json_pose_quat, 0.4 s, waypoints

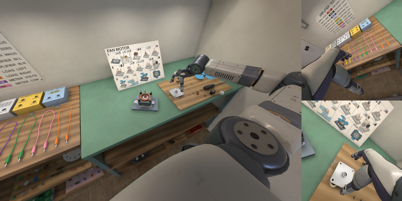R 454 -515 94, 0 0 -100, 98 -19 0, 96, tips 15 -11 123, 24 104 125, 6 105 125, -10 41 66, -21 39 59. L 380 400 304, 0 0 -100, -100 0 0, 96, tips 15 12 123, 21 -106 124, 4 -106 125, -13 -107 122, -28 -104 102. Base. Camera 114 -47 527, 55 -40 -73, -59 -81 0
{"right": {"position": [0.454, -0.515, 0.094], "rotation": [0.002, -0.771, -0.637, -0.001], "gripper": 0.096, "thumb": [0.015, -0.011, 0.123], "index": [0.024, 0.104, 0.125], "middle": [0.006, 0.105, 0.125], "ring": [-0.010, 0.041, 0.066], "little": [-0.021, 0.039, 0.059]}, "left": {"position": [0.380, 0.400, 0.304], "rotation": [0.000, 0.707, -0.707, 0.000], "gripper": 0.096, "thumb": [0.015, 0.012, 0.123], "index": [0.021, -0.106, 0.124], "middle": [0.004, -0.106, 0.125], "ring": [-0.013, -0.107, 0.122], "little": [-0.028, -0.104, 0.102]}, "base": [0.000, 0.000, 0.000]}

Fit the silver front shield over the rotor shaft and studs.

{"right": {"position": [0.452, -0.525, 0.058], "rotation": [0.001, -0.768, -0.640, 0.003]}}
